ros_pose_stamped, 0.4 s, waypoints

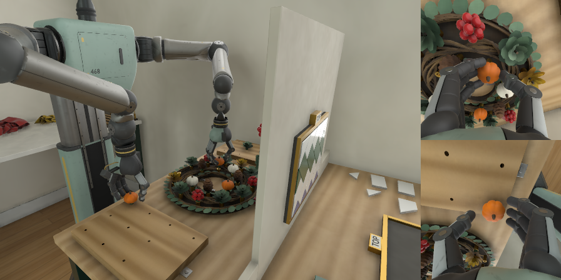R 377 -153 37, 0 0 -100, -98 -18 0, 58, tips 0 -39 145, 23 37 146, 0 37 146, -23 37 146. L 502 216 50, 0 -1 -100, 70 72 -1, 36, tips 0 23 143, 23 -17 145, 0 -30 147, -23 -20 145. Base. Camera 946 -581 470, -49 80 -34, 85 53 0
right_pose: {position: {x: 0.3769, y: -0.1531, z: 0.0370}, orientation: {x: -0.768, y: 0.640, z: 0.000, w: 0.002}}
right_gripper: {position: 0.0579}
right_thumb: {thumb_x: 0.0000, thumb_y: -0.0386, thumb_z: 0.1448}
right_index: {index_x: 0.0230, index_y: 0.0366, index_z: 0.1464}
right_middle: {middle_x: 0.0000, middle_y: 0.0370, middle_z: 0.1462}
right_ring: {ring_x: -0.0230, ring_y: 0.0369, ring_z: 0.1464}
left_pose: {position: {x: 0.5021, y: 0.2159, z: 0.0497}, orientation: {x: 0.376, y: 0.927, z: -0.005, w: 0.001}}
left_gripper: {position: 0.0361}
left_thumb: {thumb_x: 0.0000, thumb_y: 0.0234, thumb_z: 0.1434}
left_index: {index_x: 0.0230, index_y: -0.0173, index_z: 0.1445}
left_middle: {middle_x: 0.0000, middle_y: -0.0305, middle_z: 0.1470}
left_ring: {ring_x: -0.0230, ring_y: -0.0196, ring_z: 0.1449}
base: {forward: 0.0000, left: 0.0000, turn_left: 0.000}

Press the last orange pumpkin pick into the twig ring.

right_pose: {position: {x: 0.3761, y: -0.1538, z: 0.0354}, orientation: {x: -0.768, y: 0.640, z: 0.000, w: 0.002}}
right_gripper: {position: 0.0574}
right_thumb: {thumb_x: 0.0000, thumb_y: -0.0382, thumb_z: 0.1446}
right_index: {index_x: 0.0230, index_y: 0.0371, index_z: 0.1465}
right_middle: {middle_x: 0.0000, middle_y: 0.0371, middle_z: 0.1462}
right_ring: {ring_x: -0.0230, ring_y: 0.0365, ring_z: 0.1463}
left_pose: {position: {x: 0.5017, y: 0.2170, z: 0.0460}, orientation: {x: 0.376, y: 0.927, z: -0.001, w: 0.003}}
left_gripper: {position: 0.0216}
left_thumb: {thumb_x: 0.0000, thumb_y: -0.0006, thumb_z: 0.1344}
left_index: {index_x: 0.0230, index_y: -0.0101, index_z: 0.1423}
left_middle: {middle_x: 0.0000, middle_y: -0.0029, middle_z: 0.1385}
left_ring: {ring_x: -0.0230, ring_y: -0.0091, ring_z: 0.1417}
base: {forward: -0.0001, left: 0.0000, turn_left: 0.000}
